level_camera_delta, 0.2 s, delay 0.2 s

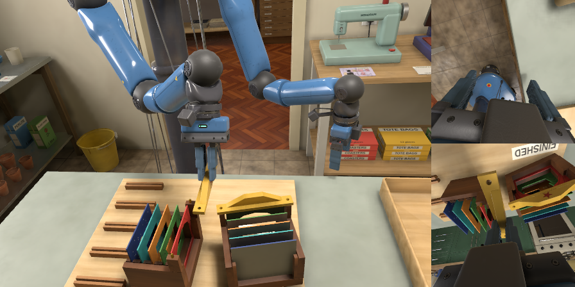R -66 446 536, -7 91 -41, 99 1 -15, 13. L 313 626 785, 0 100 0, -56 0 -83, 94. Base. Camera 675, -6 57 82, 99 11 0

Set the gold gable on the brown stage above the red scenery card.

R451514439504502500487 L500500500 B500500500
